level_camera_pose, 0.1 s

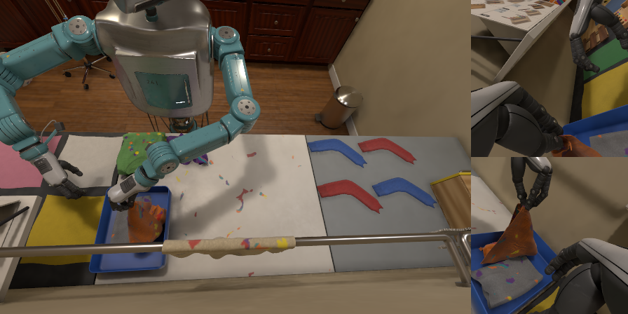R -456 702 235, 22 97 0, 44 -10 -89, 60, tips 15 9 124, 21 84 125, 4 85 125. L -279 668 160, -21 95 -22, 80 30 53, 0, tips 13 -37 125, 21 -49 125, 6 -49 126. Base. Camera 905, 8 89 45, 100 -9 0
R386676309522597500544490411060t500500500i500500500m500500500 L430667290479595478580530553000t500500500i500500500m500500500 B500500500

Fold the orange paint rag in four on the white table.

R385673311528596502537491407060 L430658289475593474576535554000t506463481i497524487m499513493
